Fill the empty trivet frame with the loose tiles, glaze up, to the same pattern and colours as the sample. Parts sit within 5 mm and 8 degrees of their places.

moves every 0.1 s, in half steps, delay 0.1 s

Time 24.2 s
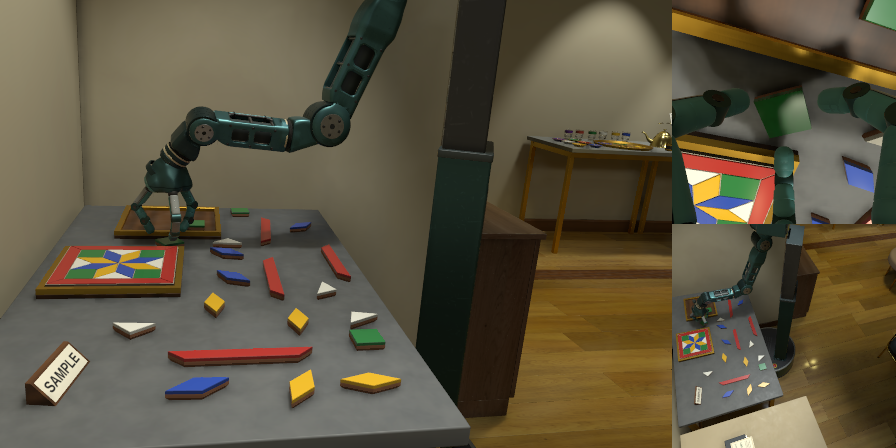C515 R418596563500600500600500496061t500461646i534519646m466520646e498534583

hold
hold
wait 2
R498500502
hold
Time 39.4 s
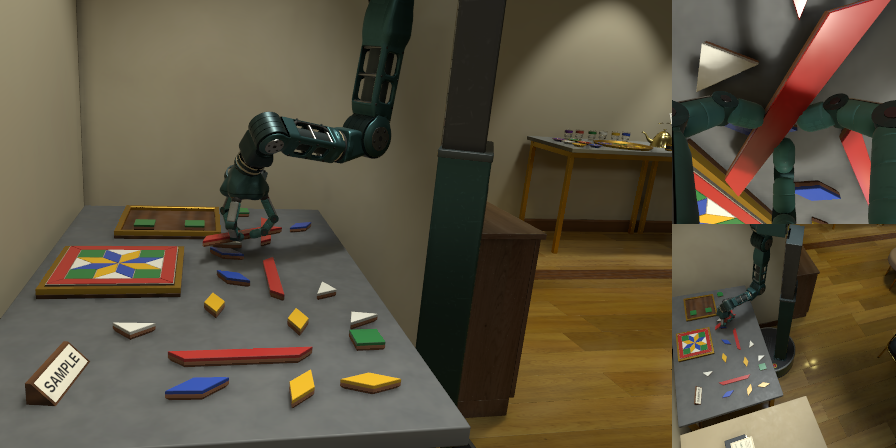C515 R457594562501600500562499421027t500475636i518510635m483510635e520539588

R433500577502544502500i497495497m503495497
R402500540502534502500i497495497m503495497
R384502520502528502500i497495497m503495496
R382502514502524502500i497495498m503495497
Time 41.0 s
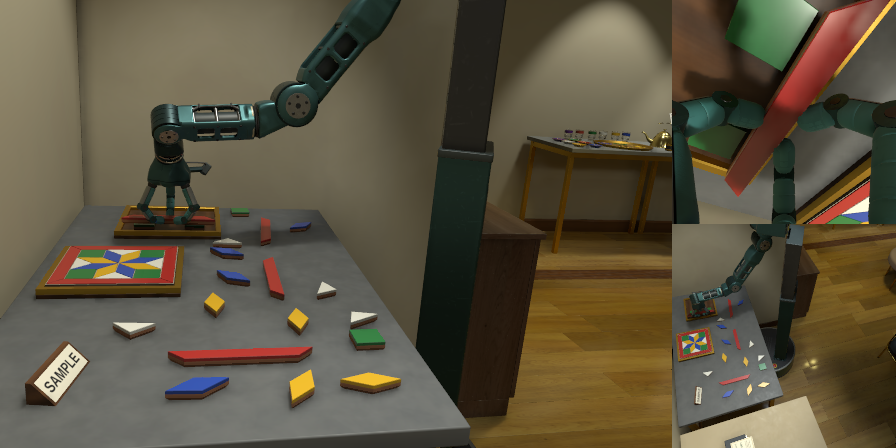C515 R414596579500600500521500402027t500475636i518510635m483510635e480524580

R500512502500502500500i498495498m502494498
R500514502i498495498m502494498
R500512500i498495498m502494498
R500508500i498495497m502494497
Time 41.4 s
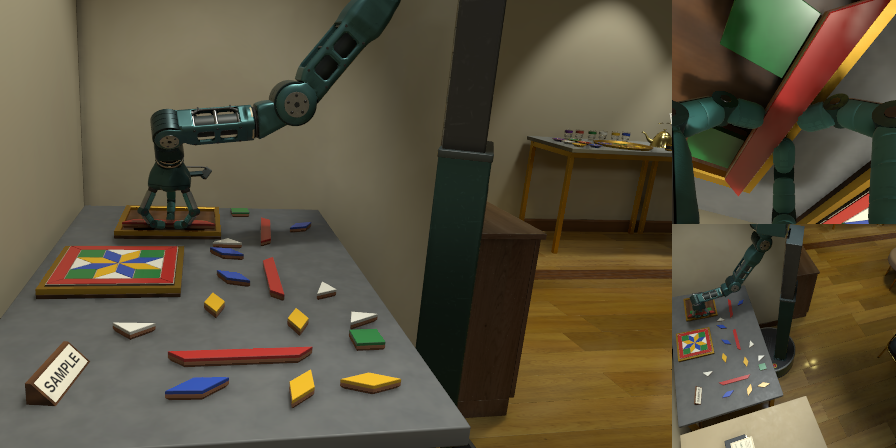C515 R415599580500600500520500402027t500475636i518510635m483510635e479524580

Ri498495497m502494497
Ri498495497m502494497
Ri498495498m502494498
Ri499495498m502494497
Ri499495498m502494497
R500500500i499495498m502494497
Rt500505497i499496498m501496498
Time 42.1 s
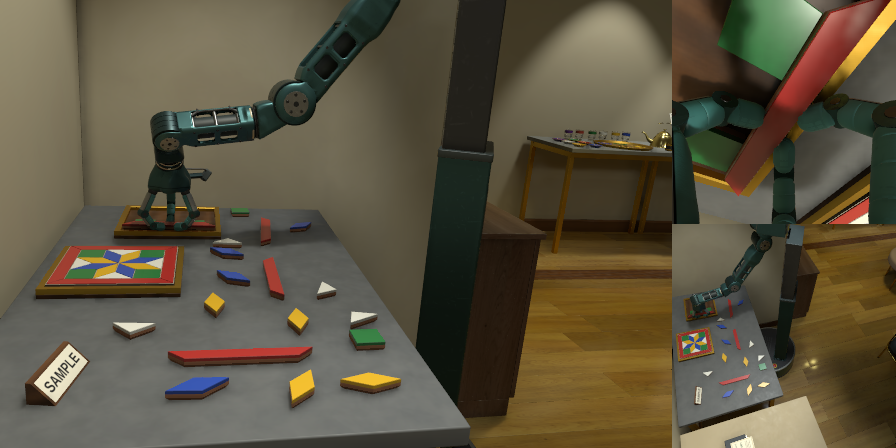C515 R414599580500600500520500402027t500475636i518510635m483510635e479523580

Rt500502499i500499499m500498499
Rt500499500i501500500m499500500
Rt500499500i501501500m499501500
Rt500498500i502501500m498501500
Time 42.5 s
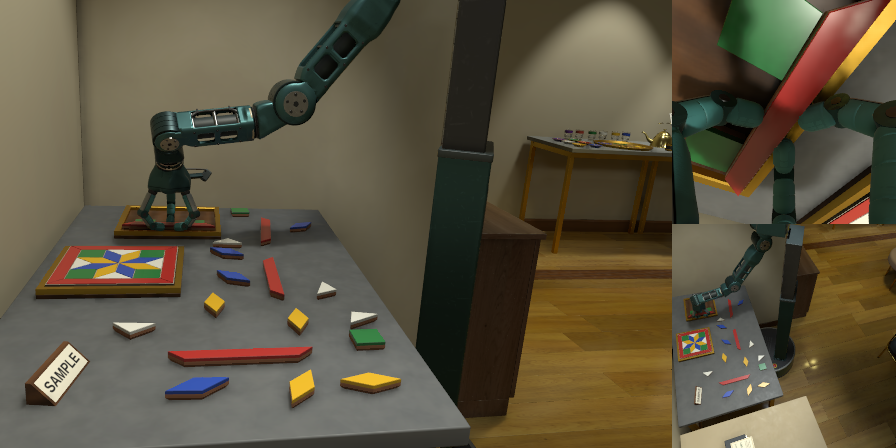C515 R414599580500600500520500402029t500473636i519511635m482510635e479523580

R500500500t500498499i503501500m498501500
Rt500497499i504503500m495503500
Rt500499500i504502501m495503501
Rt500500501i503502501
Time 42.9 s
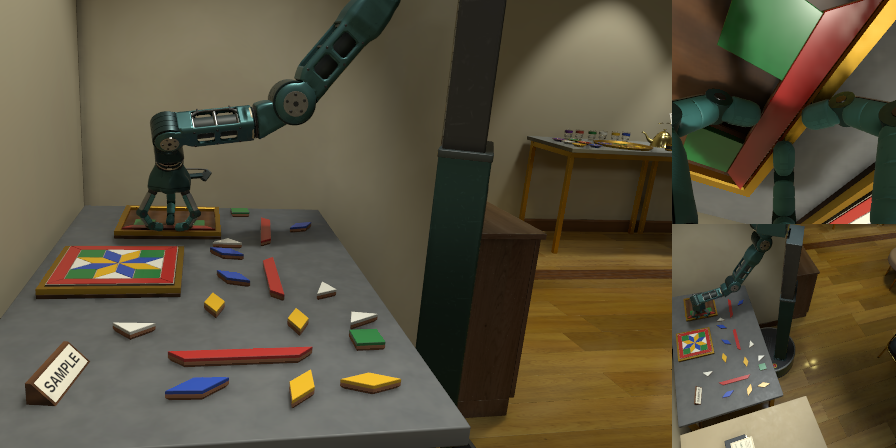C515 R414599580500600500520500402037t500470635i522513635m478513636e479523580

Ri502501501
hold
hold
R500480502t500501500
R502464500
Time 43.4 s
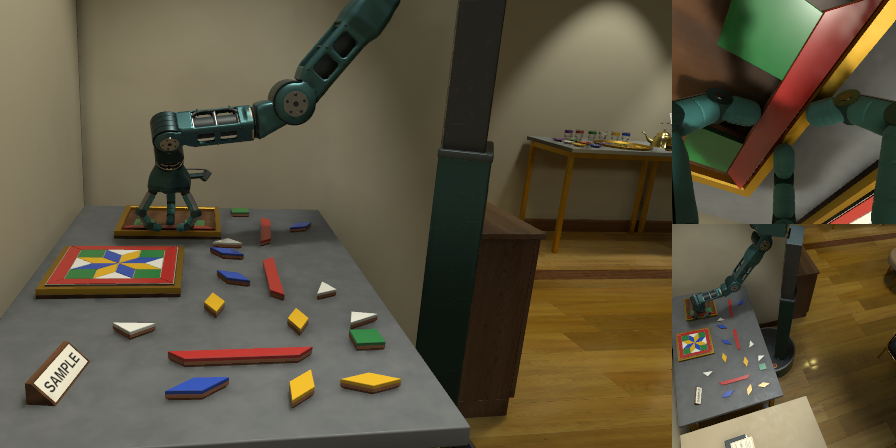C515 R414598580500600500520500402039t500471636i524514636m476514636e480524580

R511470493500498500500t500501500
R525484484500494498500
R545492471500488498500
R564496457500482500500
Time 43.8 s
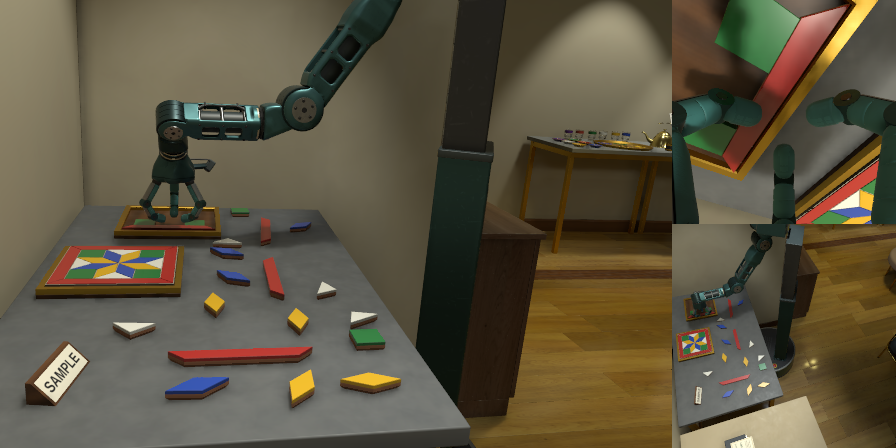C515 R420593576500600500525500403039t500472636i524514636m476514636e486528580

R582498445500476500500
R591498439500474500500
R594500434500470500500
R591502432500466498500
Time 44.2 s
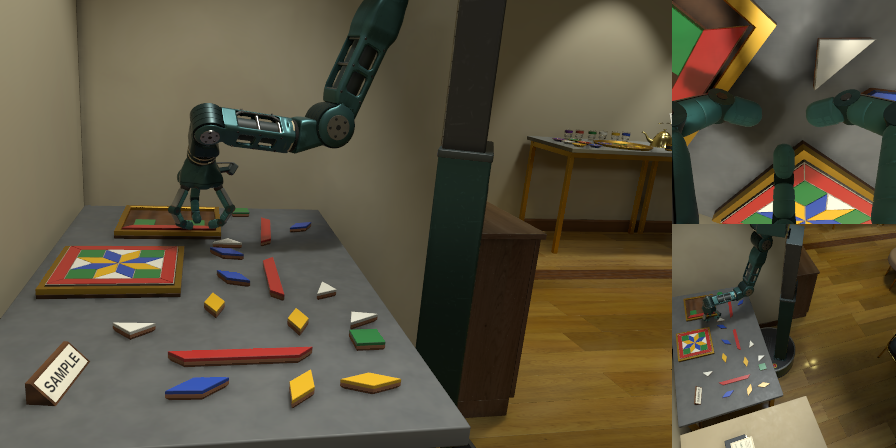C515 R442593561500600501547501412039t500472636i524514636m476514636e504535580

R589502431500464498500
R589502429500462498500
R588500427500460498500
R588500427498460498500
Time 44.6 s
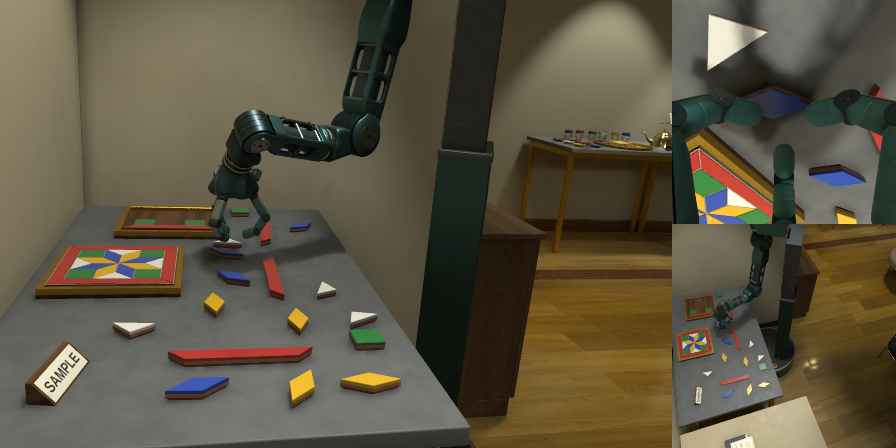C515 R459593547500600501568501426039t500472636i524514636m476514636e516538581

R586500425498458498500
R585500423498458498500
R585502423500458498500
R585502423500460498500
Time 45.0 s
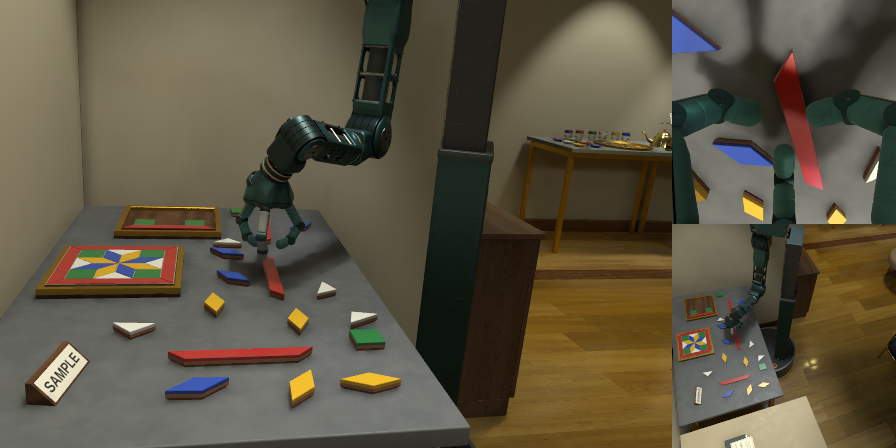C515 R478593531499600501587501451039t500472636i524514636m476514636e522539581

R587506423498460498500
R586512425498462498500
R579520433500468498500
R567522442500472498500
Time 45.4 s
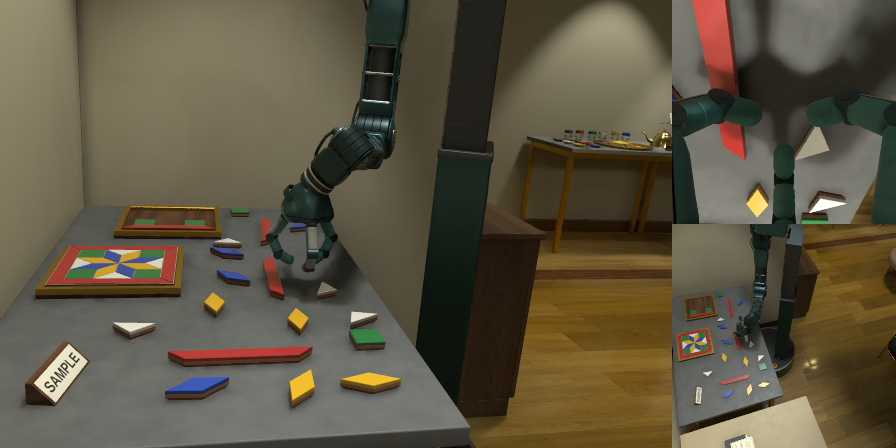C515 R497595515499600501597501478039t500472636i524514636m476514636e525538576

R549520460498480498500
R530516477498490498500
R512508491500496498500
hold
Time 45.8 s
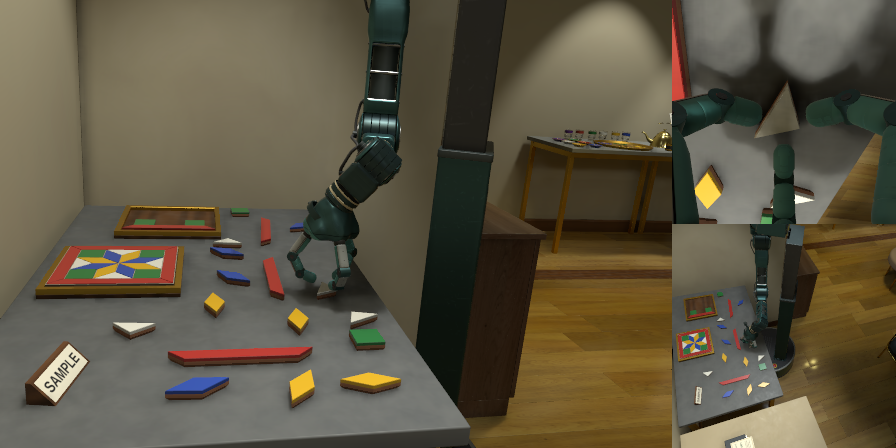C515 R504599509500600501599500488039t500472636i524514636m476514636e526537573

hold
hold
hold
R500510498t500505500i496498500m504497500
R500518498t500511500i491495500m509495500
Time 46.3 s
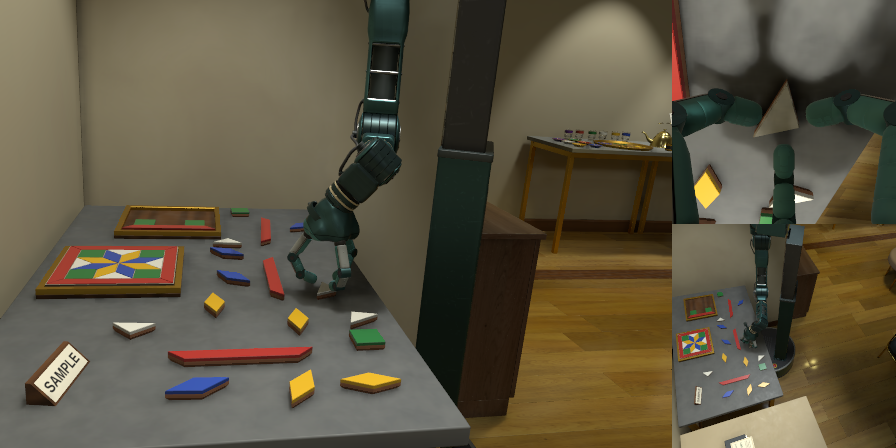C515 R504599509500600500599500488037t500473636i523514636m477513636e526537572

R498514500t500511500i490494500m510494500
R498506500t500500499i498499499m502499499
Rt500500498i497498497m504498497
Rt500503497i494496495m507496494
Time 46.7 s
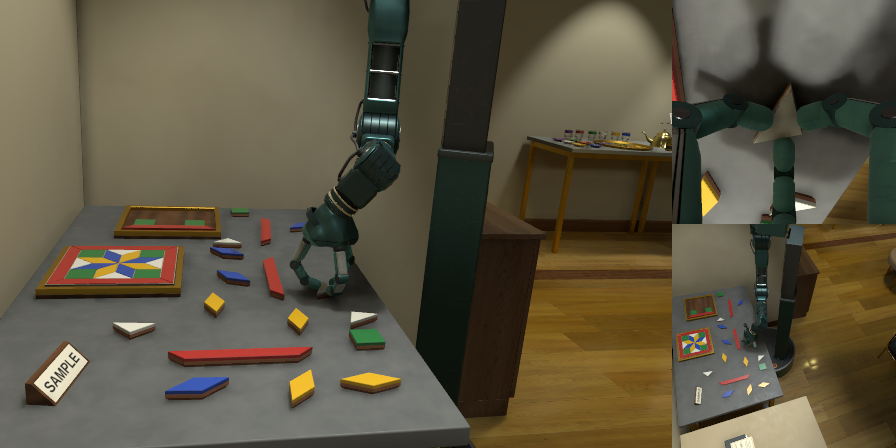C515 R504601509500600500599500488023t500480636i517510636m483510636e526537572

Rt500505498m506496496
hold
hold
R500496500i493496496m507496496
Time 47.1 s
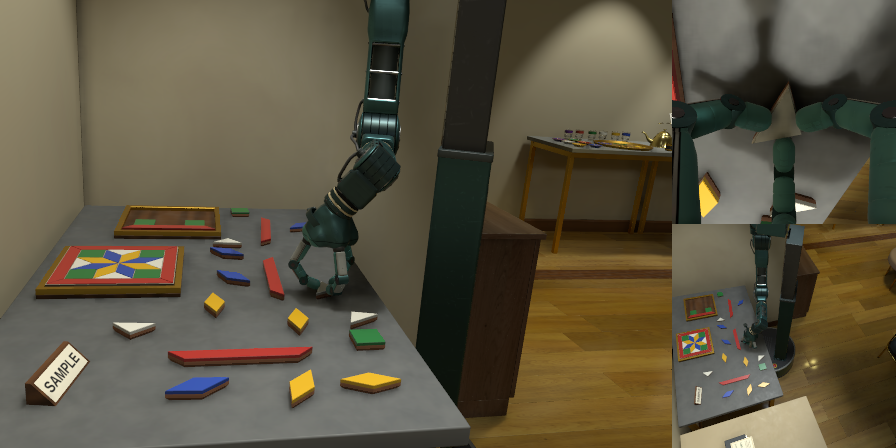C515 R504601509500600500599500488022t500480635i517510635m483510635e526537572

R500488500
R500478500t500506497
R498472502t500506496
R492470510500502500500
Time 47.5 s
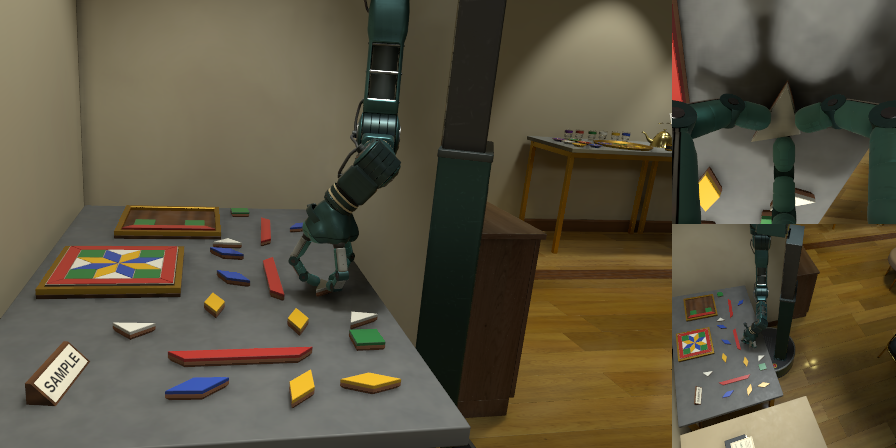C515 R504598509500600500599500488022t500480637i516509635m484509635e526537573

R480472521500506500500
R460480540500512500500
R444488562500518500500
R429494577500524500500
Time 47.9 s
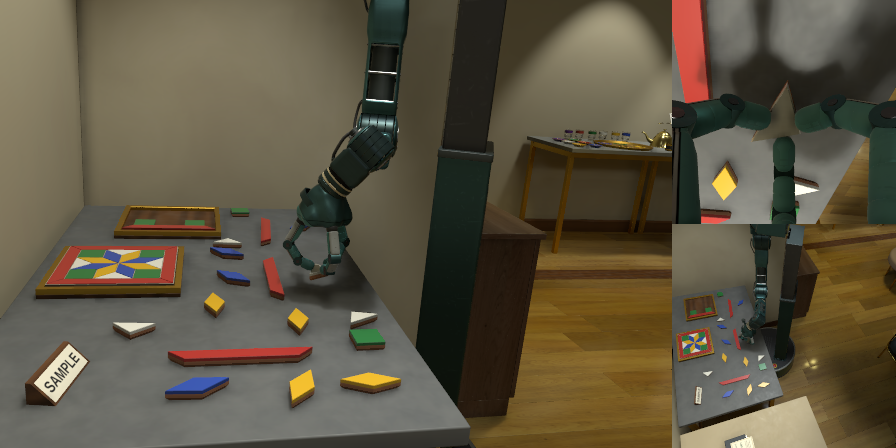C515 R497593516500600500598500481022t500480637i516509635m484509635e525538579

R418498584500530500500
R409500580500532502500
R406500574500534502500
R407502578502536502500
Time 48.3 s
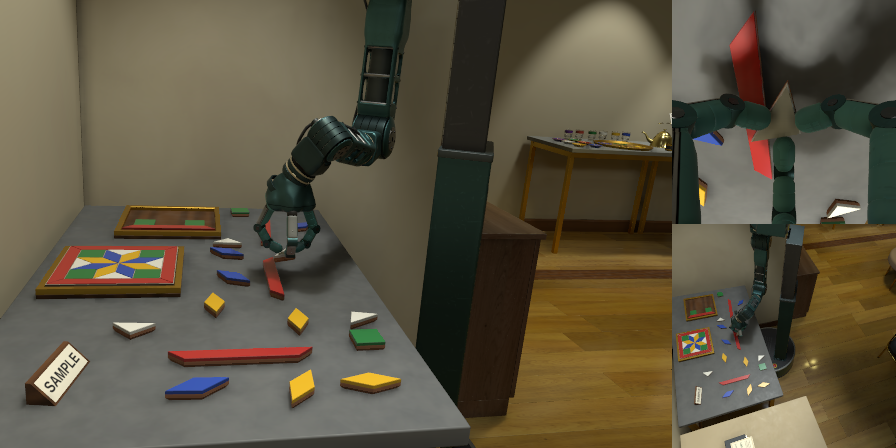C515 R479592533501600499591499459022t500479637i516509635m484509635e523539586

R412502583502538502500t500507495i494496497
R420500592500536502500
R428500598500536502500
R438500606502536502500
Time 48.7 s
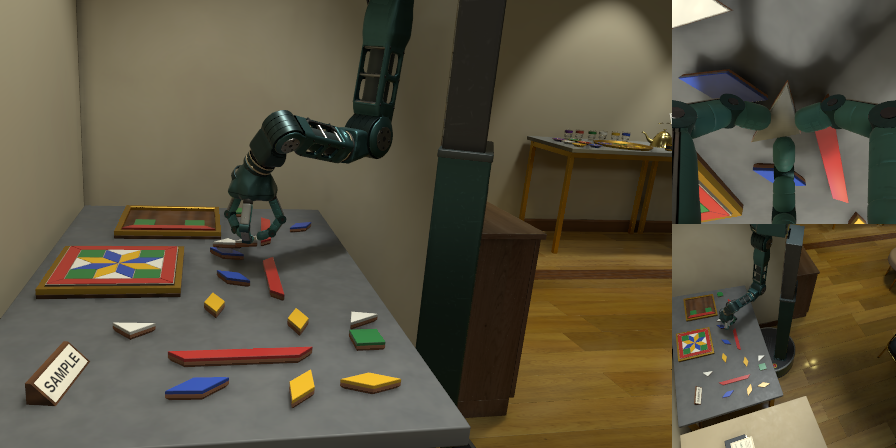C515 R461592553501600499577499436022t500480637i516509635m484509635e521539588

R444500609502536502500
R439500604502536502500
R430500598502534500500
R421500594502532500500
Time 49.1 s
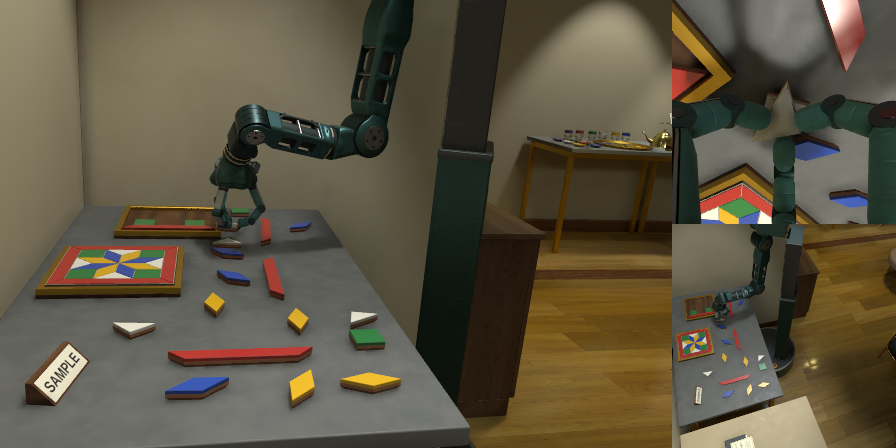C515 R447592576501600499556499417022t500480636i516509635m484509635e515539588

R416500593502530502500
R415500589502526502500
R415500589500524502500t500507494i495496496m505496497
R413500587500522502500
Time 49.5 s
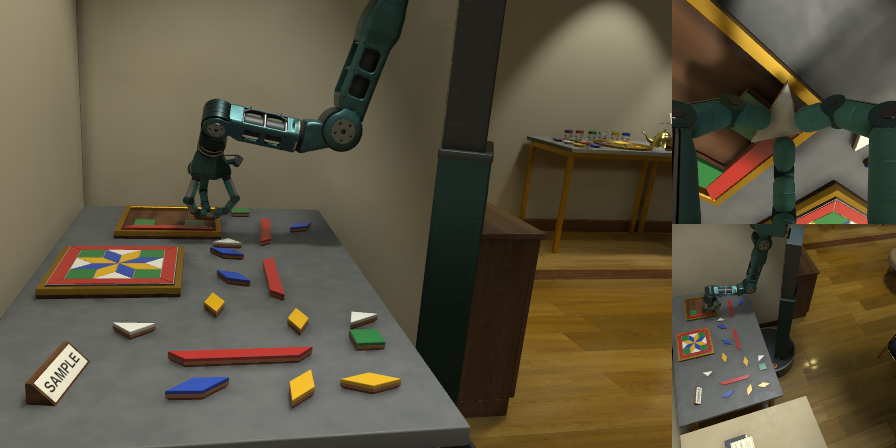C515 R427593598501600499535499406022t500479636i516509635m484509635e499535590

R413502585502520502500
R419504576502516502500
R431506565502512502500i495496496m505496496
R451504546500510502500i495495496m505496496
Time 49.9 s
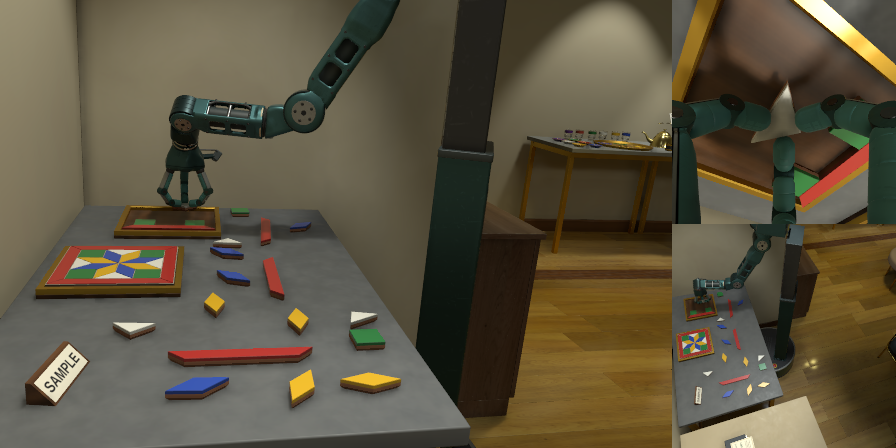C515 R412594614501600499524499403022t500480635i516509635m484509636e479525595

R469502525500506502500i495495496m505495496
R486502511t500507496i495495497m505495497
Ri495495497m505495497
Ri495495496m505495496
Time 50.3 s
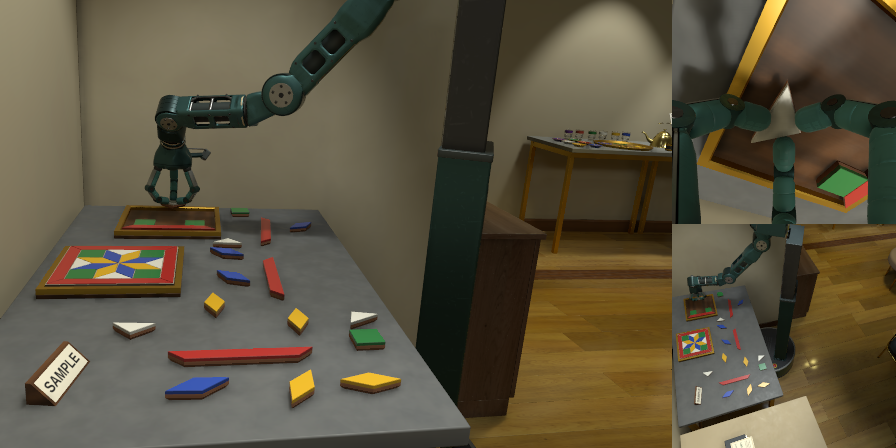C515 R406594619500600500520500402022t500480636i516509636m484509636e474521597

Ri495495496m505495496
Ri495495496m505495496
R500502498i495495496m505495496
R499504496i495495496m505495496
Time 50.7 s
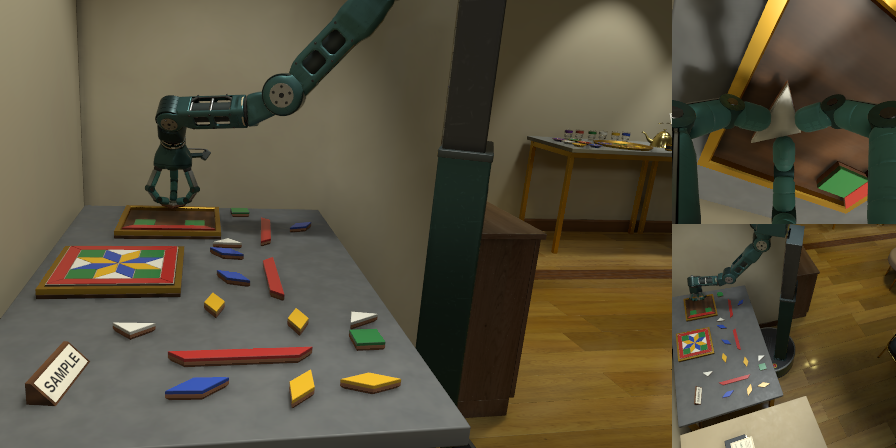C515 R406595619500600500520500402022t500480636i516509636m484509636e474521597

R499508496i495495496m505495496
R500514498i495495496m505495496
R498520500i495495496m505495496
R500520500i495495496m505495496
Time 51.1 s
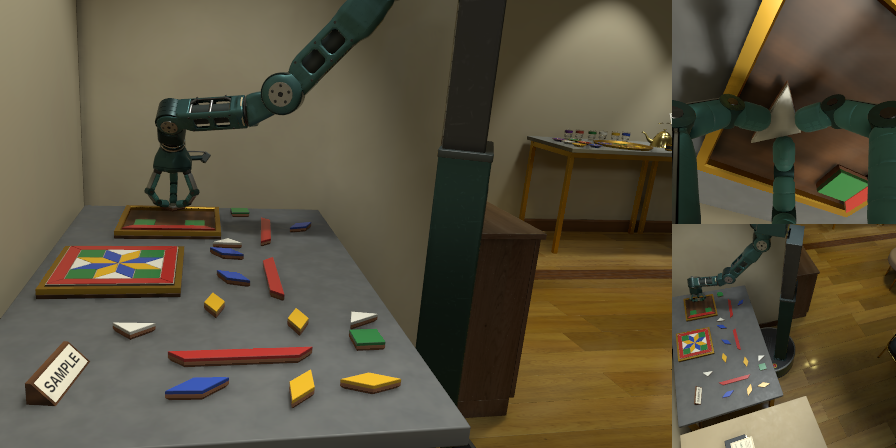C515 R406597619500600500521500402022t500480636i516509636m484509636e472519597

R500512500i495495496m505495496
R500504500i495495496m505495496
Ri495495496m505495496
Ri495495496m505495496
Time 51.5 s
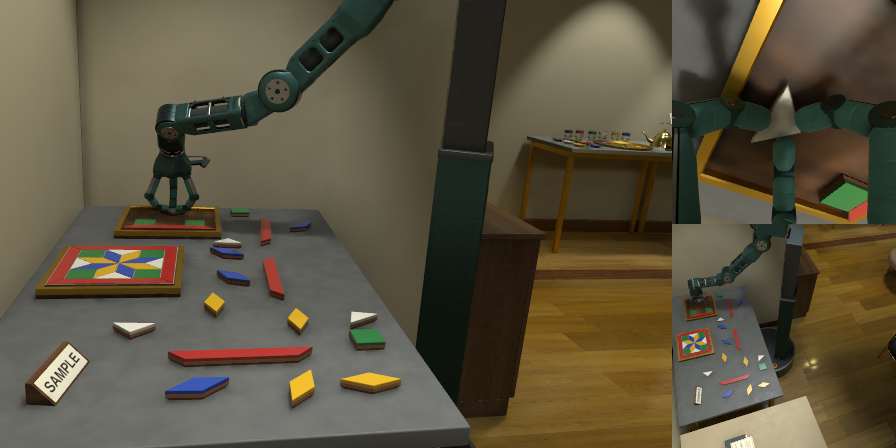C515 R406599619500600500520500402022t500480636i516509636m484509636e472519597

Ri495495496m505495496
Ri495495496m505495496
Rt500504498i497497498m503497498
Rt500500501i499500500m501500500
Rt500499500i501500500m499501500
Rt500498500i502501500m498501500
Rt500497500i503502500m497502500
Rt500497500i503502500m497502500
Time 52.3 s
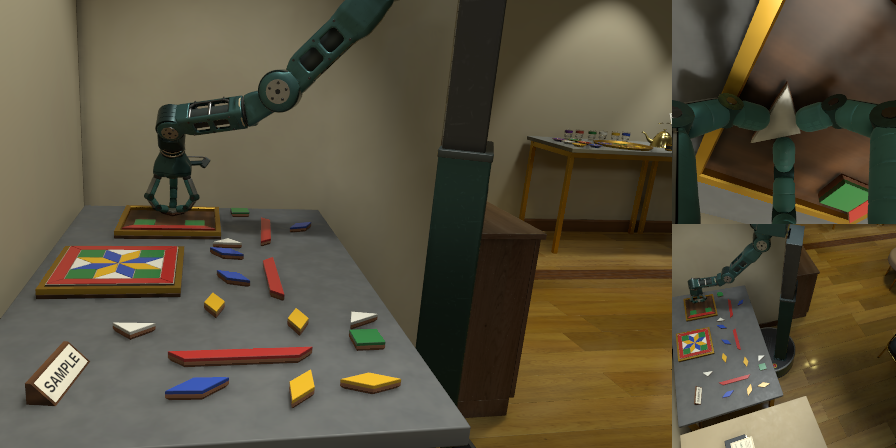C515 R406599619500600500520500402027t500477636i518511636m482511636e472519597

Rt500497500i504502500m496502500
hold
Ri502501501
hold
hold
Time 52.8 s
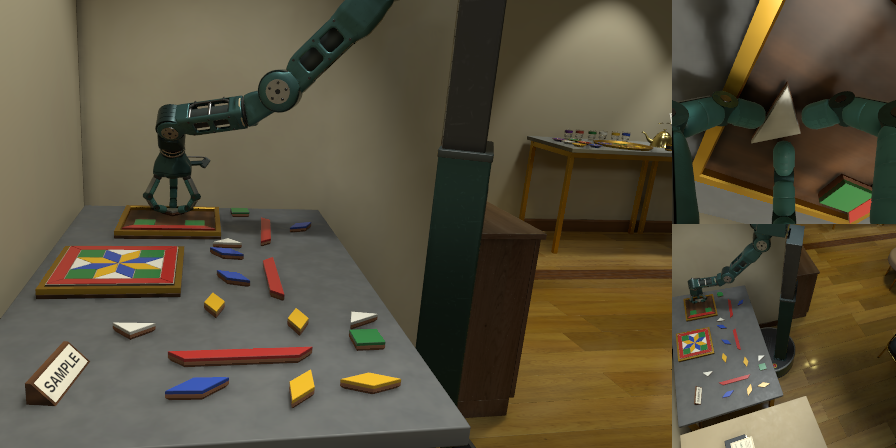C515 R406599619500600500520500402034t500474636i522513636m478513636e472519597

Ri501500500m499500500
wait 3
R500480500t500494500i505503500m495503500
R502464502t500490505i510506506m490506506
R514470507t500488510i511506510m489506510
R530484514500496498500
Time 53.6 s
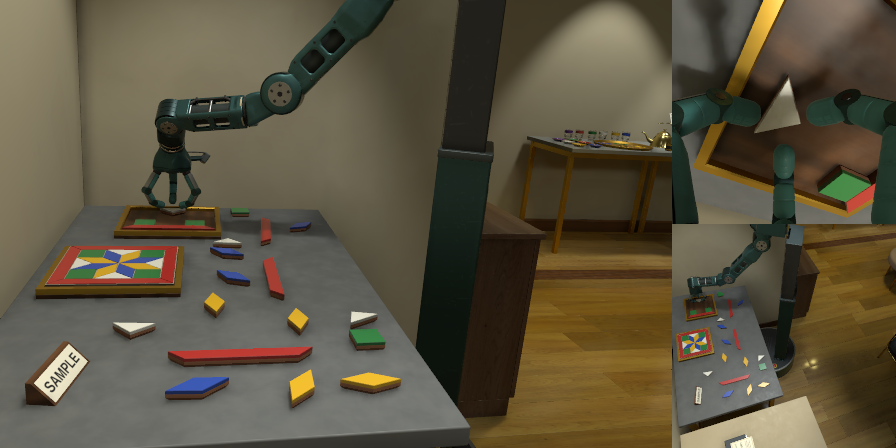C515 R406594619500600500521500402049t500467639i529517640m471517640e475522597

R555492525500490498500t500495505i503502504
R578498538500486500500t500496503
R601502547500482500500t500499500
R610504551500476500500t500501499
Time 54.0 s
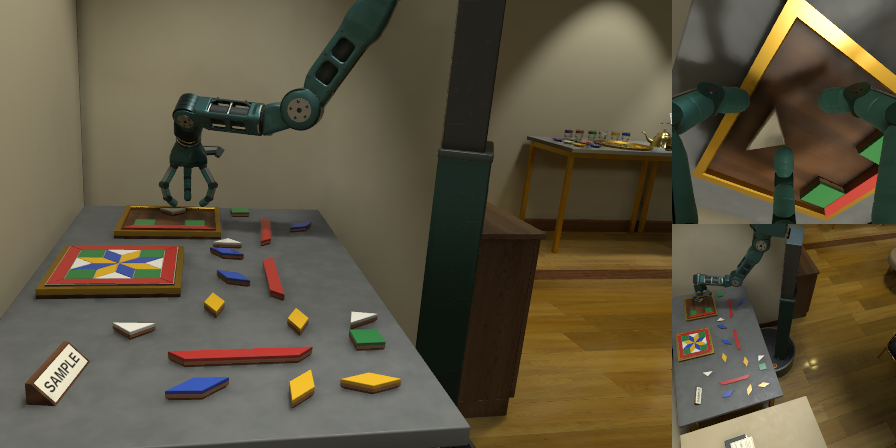C515 R420593625500600500529500404063t500459647i534520646m466520646e494532599

R605508548500474500500t500503498
R589512539500476500500t500501500
R560510528502482500500
R535508517502488500500
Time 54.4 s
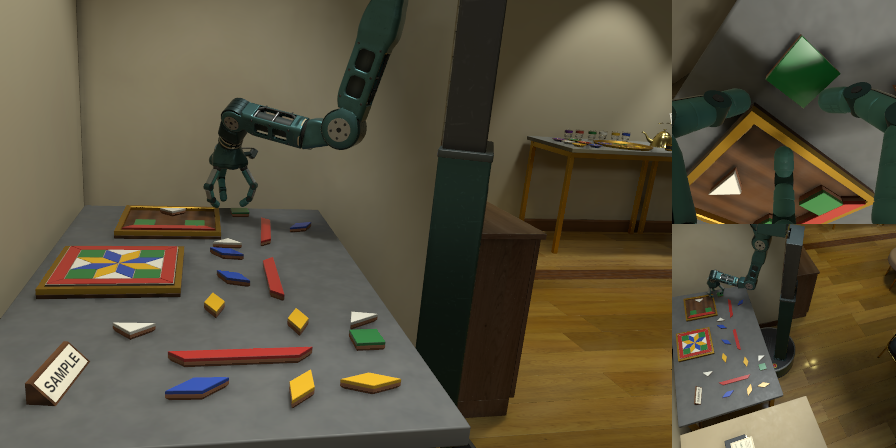C515 R442595635500600500545500411061t500461646i534520646m466520646e513538598

R516504507
R504502501500498500500
hold
hold
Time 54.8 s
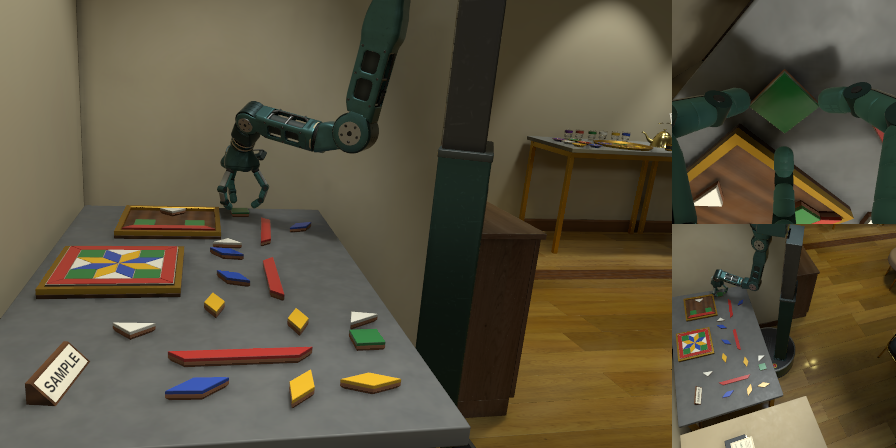C515 R445596636500600500549500413061t500461646i534520646m466520646e515539598

R500506500
R500512500
R502520500
R500526500
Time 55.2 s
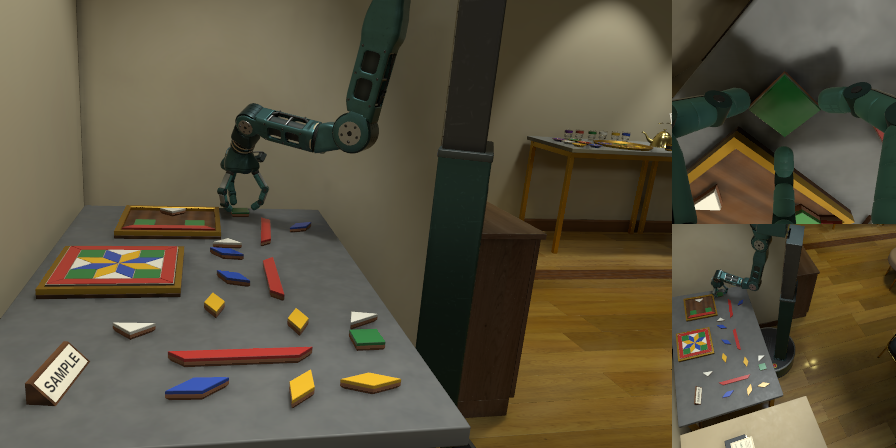C515 R445598636500600500549500413061t500461646i534520646m466520646e515539598

R500522500
R500512500
hold
hold
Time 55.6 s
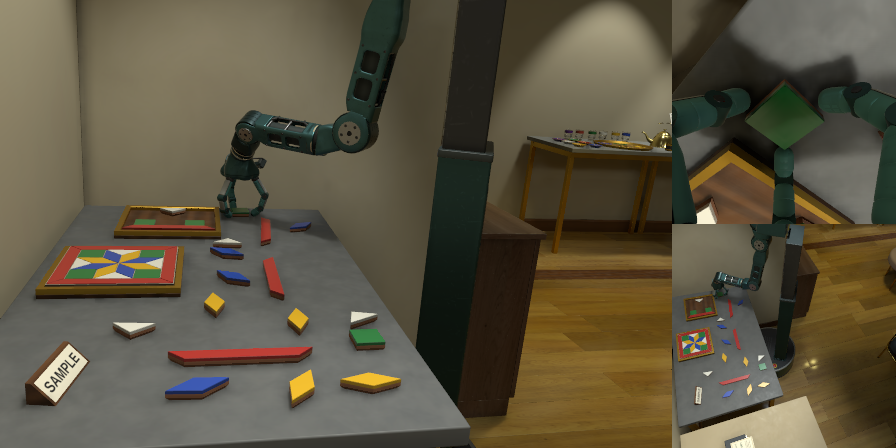C515 R445601636500600500549500413061t500461646i534520646m466520646e515539598

R500504500t500504495i495497493m505497493
Rt500510491i493496493m507496493
Rt500507497i496498499m504498499
Ri494497500m506497500
R500498500t500504501i491495499m509495499
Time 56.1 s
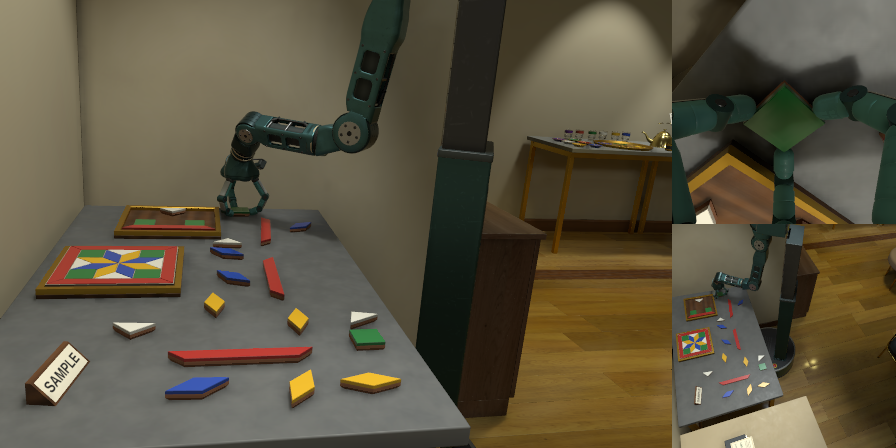C515 R445602636500600500549500413051t500467641i529517642m470517642e515539598

Ri491495497m509495497
Rt500505497i492496496m509495496
hold
hold
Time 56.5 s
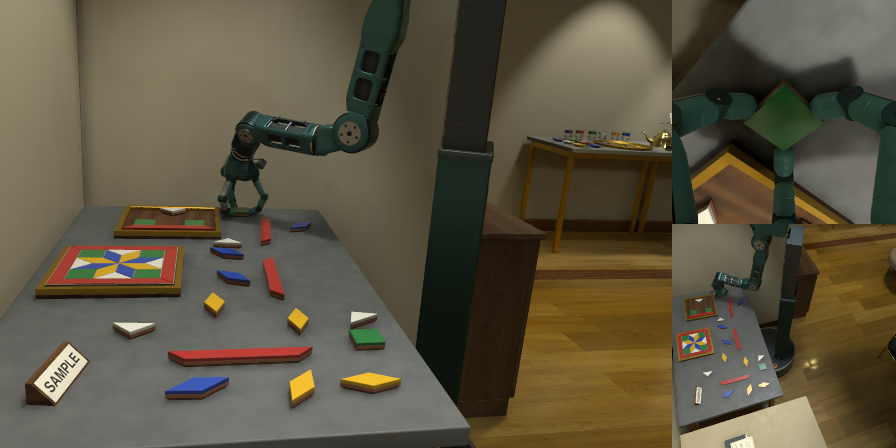C515 R445602636500600500549500413049t500467642i528516642m471517642e515539598

R500494500
R500486500
R500478500t500504499
R500472498
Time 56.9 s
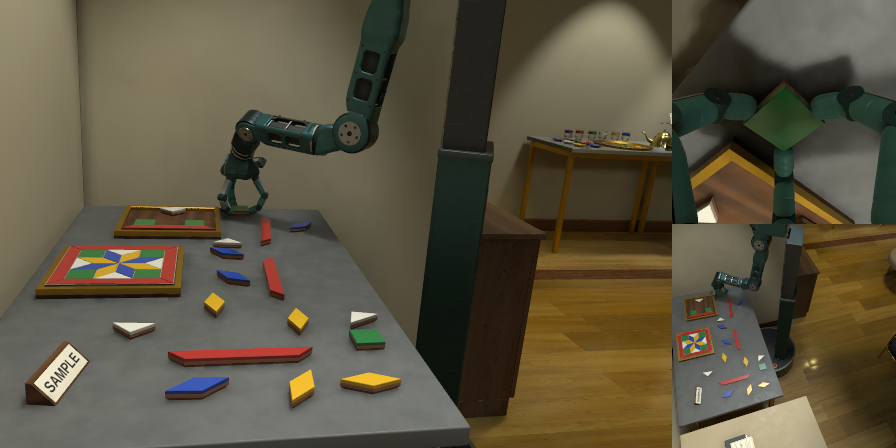C515 R445600636500600500549500413049t500467642i528516642m471517642e515539598

R492470494
R481474488t500505498
R464480475500502498500
R449488464500504498500i492496497m509495496
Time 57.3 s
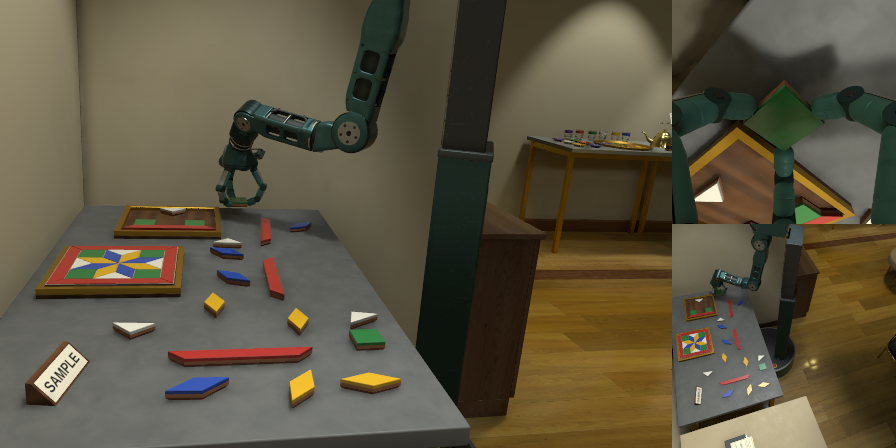C515 R442594634500600500549500413049t500467642i528516642m471517642e512538598

R435496457500504500500i492496497
R428502453i492496497
R432504454500502500500i492496497
R444506459i492496497
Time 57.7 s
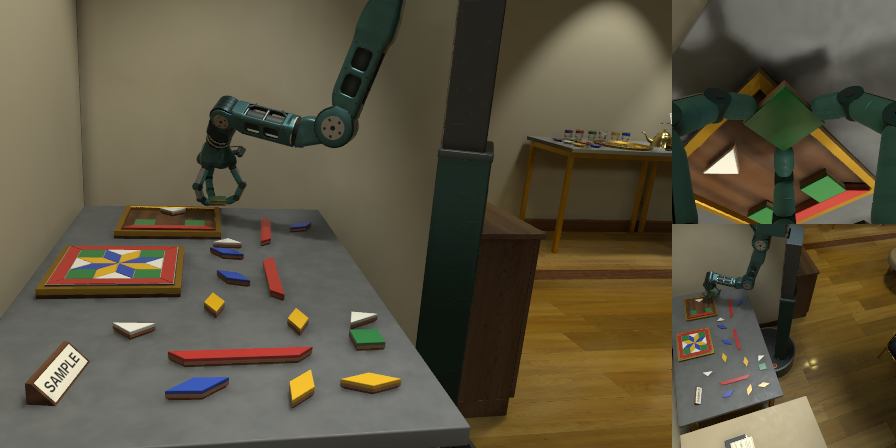C515 R428593625500600500547500412049t500467642i528516642m471517642e499535598

R461506472498502500500
R476504483
hold
R498500498
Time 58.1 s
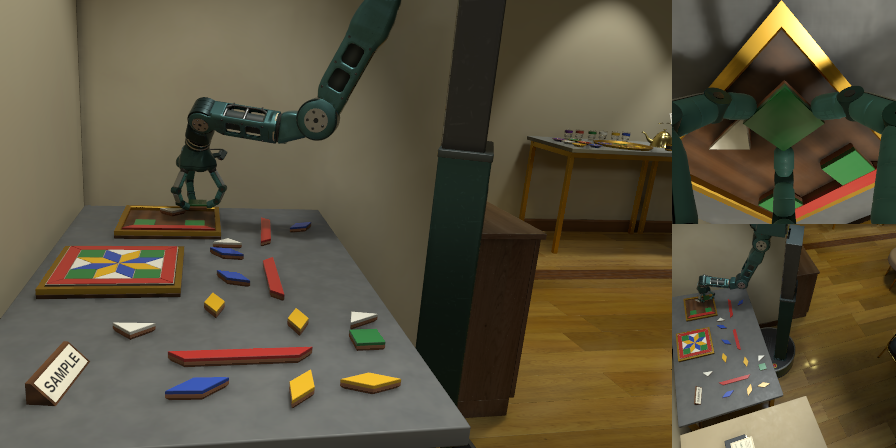C515 R420594619501600500546499411049t500467642i528516642m471517642e493532597

hold
hold
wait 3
R500500502
hold
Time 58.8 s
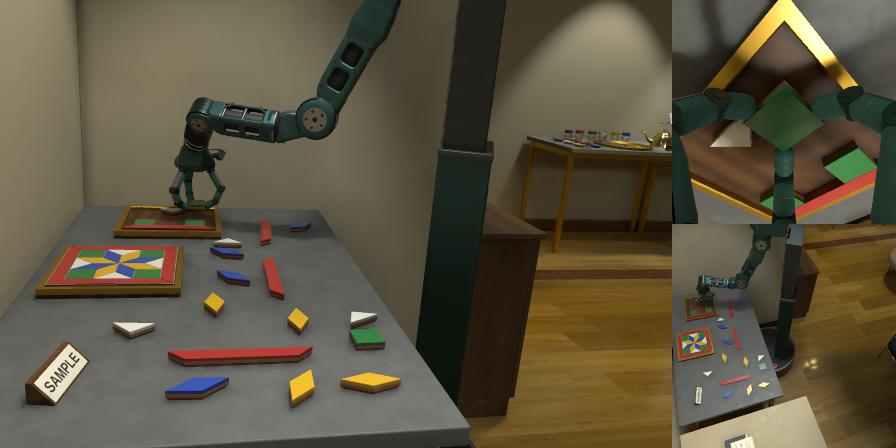C515 R420594619500600500546499411049t500467642i528516642m471517642e493532597

Rt500504499i492497497m509495495
hold
Ri492497497
R500502500502502500500i492497497m509495496
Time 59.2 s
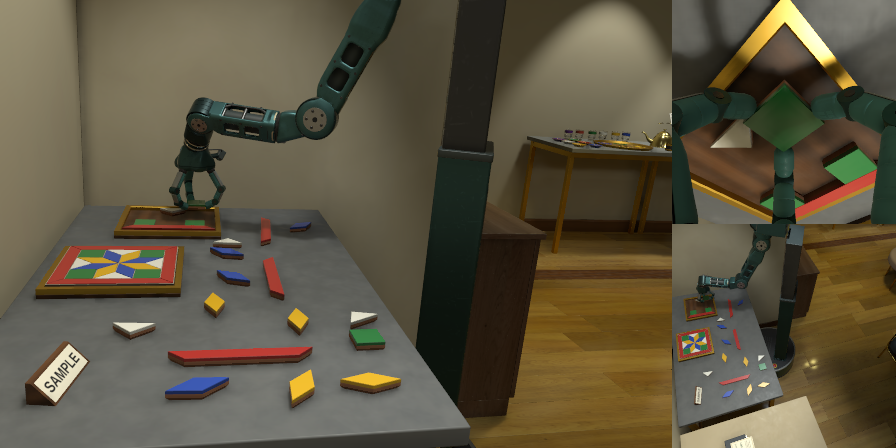C515 R420594619500600500546499411049t500467642i528516642m471517641e493532597

R502506500502504502500i492497497
R502510500i492497497
R500514500i492497497
R500518500i492497497
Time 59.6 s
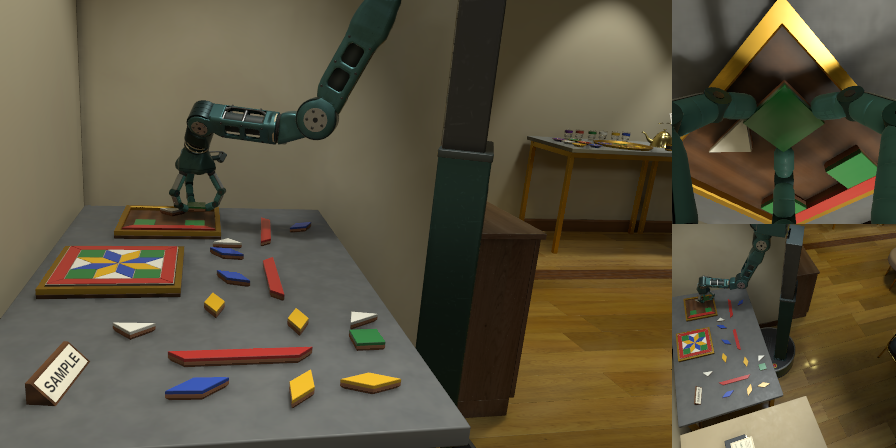C515 R420597619500600501544501410049t500467643i528516642m471517641e493532597

R500520500i492497497
Ri492497497
R500502500i492497497
R500500500i492497497
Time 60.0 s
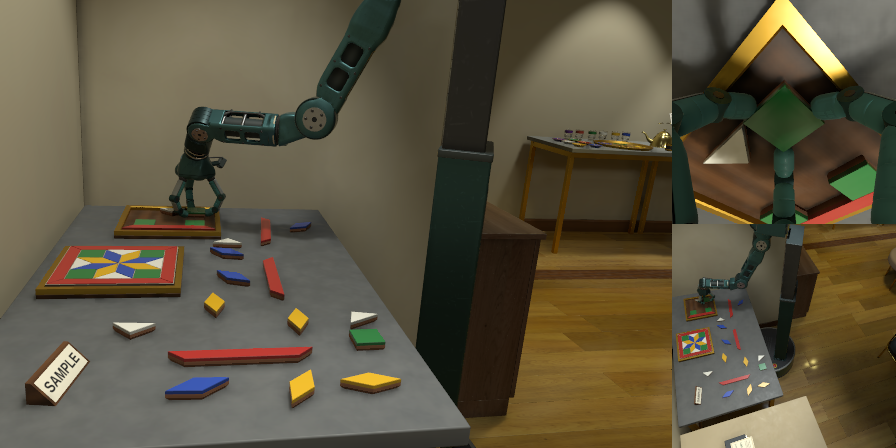C515 R420599619500600501544501410049t500467643i528516642m471517641e493532597

Ri492497497
Rt500503499i494498498m507496498
Rt500501499i498499499m502499499
Rt500499501i500500501m500500501
Rt500499502i501501502m499500502
Rt500498503i501501503m499501503
